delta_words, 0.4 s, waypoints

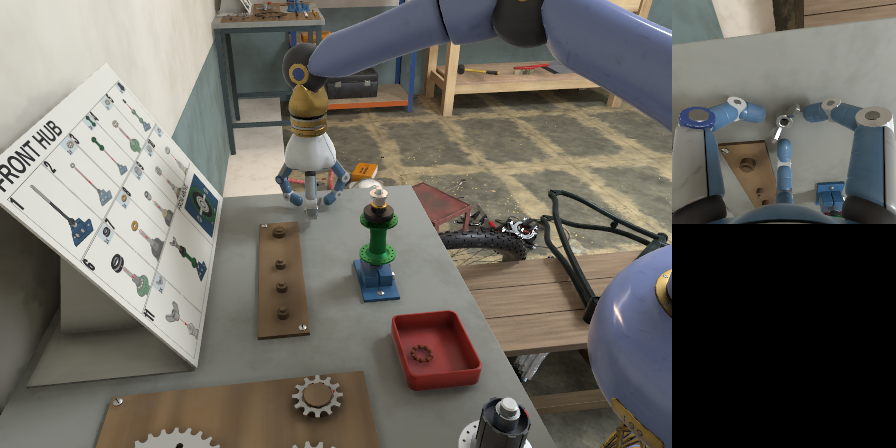R -46 442 765, 1 100 0, 88 0 -48, 46, tips 0 -31 133, 27 15 133, -27 16 133. Base. Camera 451, -1 53 85, 100 1 0

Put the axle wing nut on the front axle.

R down 5 tipaway 0 close 1t500500500i499500500m501499500 B500500500
